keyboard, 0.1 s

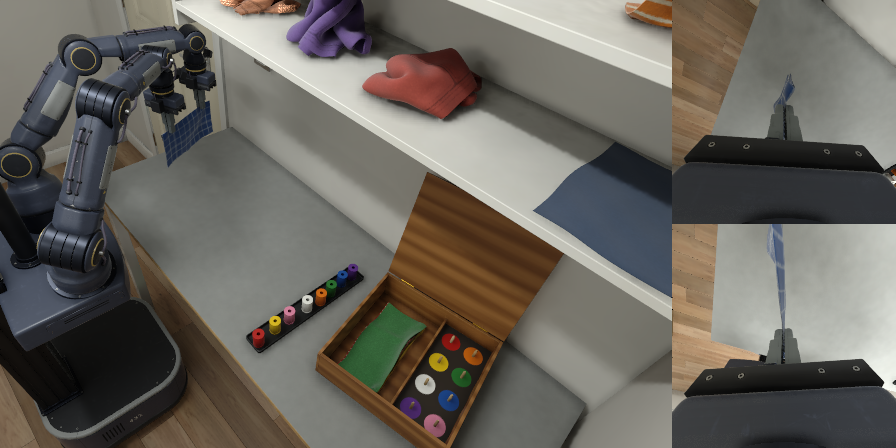R -443 795 1173, 0 100 0, 94 0 -35, 2. L -383 796 1330, 0 100 0, 94 0 -34, 2. Base. Camera 1835, 7 70 71, 99 -10 0

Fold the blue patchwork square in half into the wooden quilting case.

R> a3 f1 w1 e1 L> a1 e1
